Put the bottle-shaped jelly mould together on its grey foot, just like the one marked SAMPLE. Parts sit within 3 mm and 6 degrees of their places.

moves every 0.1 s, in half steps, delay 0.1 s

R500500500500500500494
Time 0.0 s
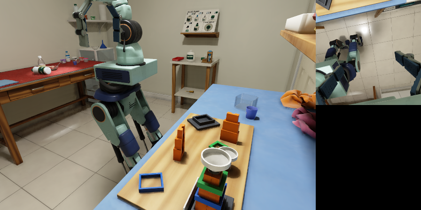C523 R458509401494600504458501409138e441416479

R509506495
R522514486500500500482
R530518479
R530520479499498498500
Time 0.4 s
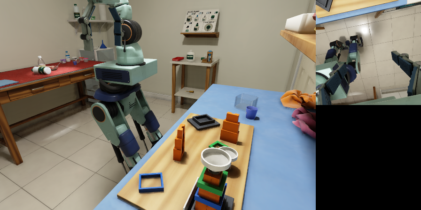C523 R461511399494600505458502409121e444415478

R527518483
R527518483
R527518483499500498487e611494486
R535518476497498499500e654504485
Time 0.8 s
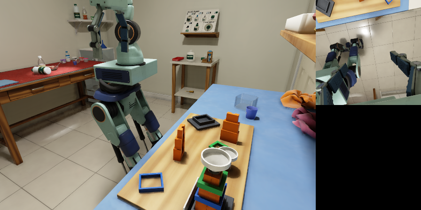C523 R468515395495600504459502409118e458413473

R543526467496498500500e646516470
R552534462497498499487e605524462
R556542457498498497500e580528455
R568548453498498497479
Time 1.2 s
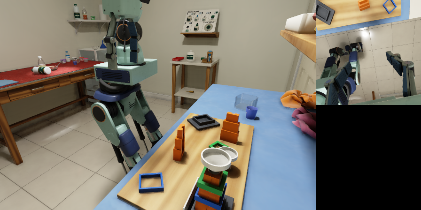C523 R478522388495600503460501408096e487416467

R574550452496498497500
R575548449496498497479
R575546449496496497500
R576548451498496497483e552544457
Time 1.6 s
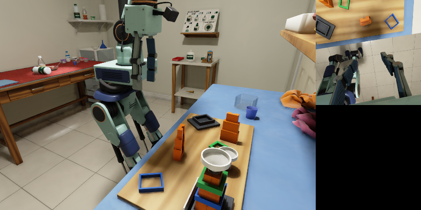C523 R494533377497600502461501408069e503424455

R574548452497498495500e548546459
R574550452495498496500
R567548456496498497500
R558544464496498497500
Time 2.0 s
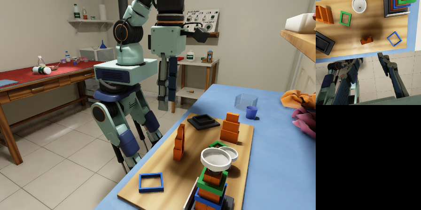C523 R510545367499600501463501407058e514435446

R537536475
R520526487
R510514494
hold
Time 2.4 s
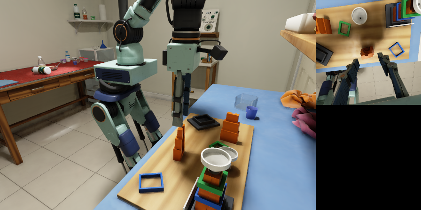C523 R517552362499600501464500407058e519442440

hold
hold
hold
R502514503500498500500
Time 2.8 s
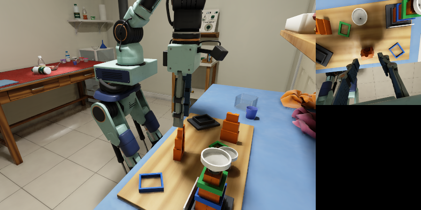C523 R517552362500600500464500407058e519442440

R501530506500496500500
R500538504
R499538503e511516491
R499530503e511516491
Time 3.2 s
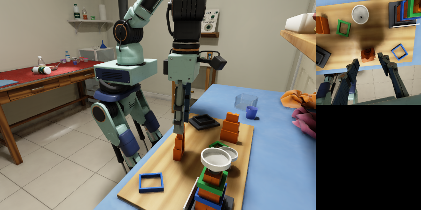C523 R517559363500600500465500406058e520444439

R500522500
hold
hold
hold
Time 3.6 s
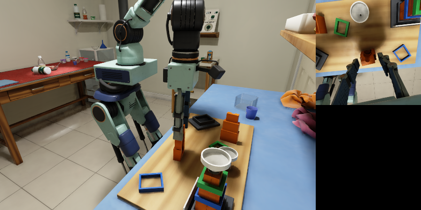C523 R517563363500600500465500406058e521446437

R500500500500500500460
R500500500500500500460
R500500500500500500460
R500500500500500500460
R500500500500500500464
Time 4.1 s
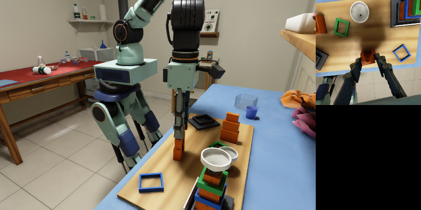C523 R517563363500600500465500406036e521446437

hold
hold
hold
R504484507500502500500
R511466517500508500500
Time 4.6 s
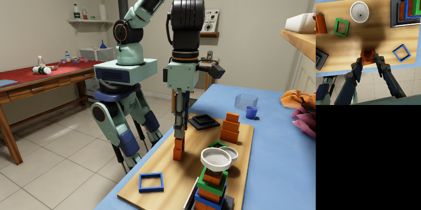C523 R517562363500600500465500406035e521446437

R525460541500522500500
R537464566500534500500
R548474583500540500500e518474582
R551482588501542502500e521482582
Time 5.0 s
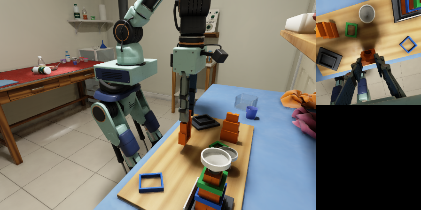C523 R524554374500600500448500415035e522440447

R552490590501544502500e517486580
R552492590503546501500e514488579
R551494588502544499500e510492577
R551494588502544499500e509494578
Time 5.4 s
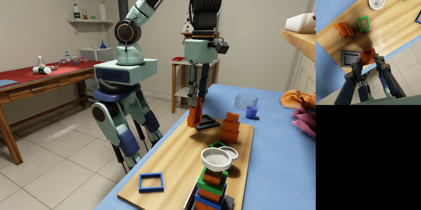C523 R535552394499600500422500437035e525436466

R545498580502540499500e506500568
R540504567502532499500
R527512544503522501500
R517514527501514502500
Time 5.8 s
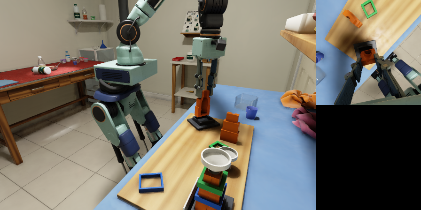C523 R544552411500600501408500461035e526436482

R507510512500508500500
hold
R500500500
hold
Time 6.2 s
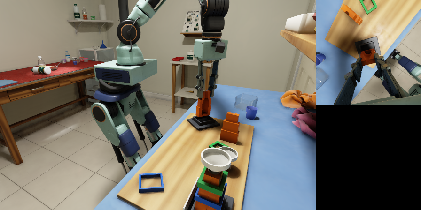C523 R545554413500600501406500466035e528437484

hold
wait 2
R497502499
R496504500
R496506500
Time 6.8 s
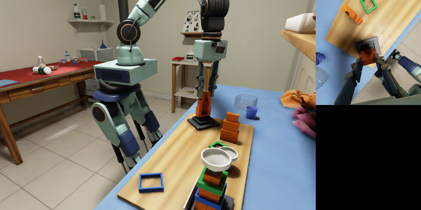C523 R545555413499600501406500465035e528437484

R498506501
R500508500
R500510500
R500510500
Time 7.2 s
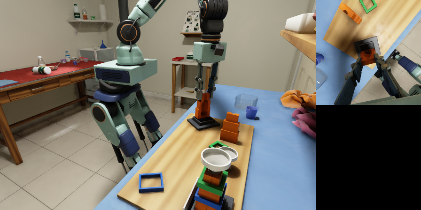C523 R545556413499600501406500465035e528437484

R500510500
R500510500
R498510501
R499510503
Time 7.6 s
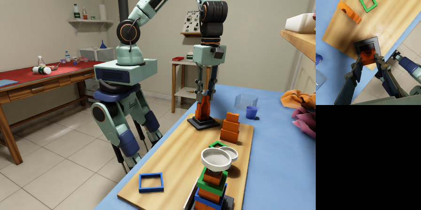C523 R545559413499600501406500465035e529438483

R501508502
hold
R500502500
hold
hold
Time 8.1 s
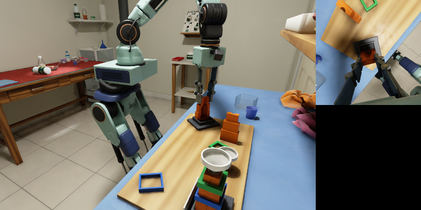C523 R545560414500600501406500465035e530439482

R500502500500498500518
hold
R500502500500500500500
hold
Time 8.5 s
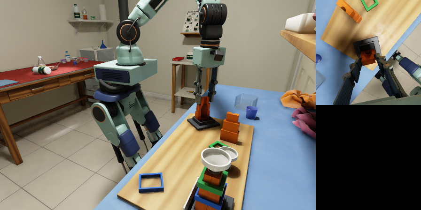C523 R545560414500600502406500465049e529439482

hold
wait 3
R501482497500506500500
R503464494500514500500
R512456477500530500500
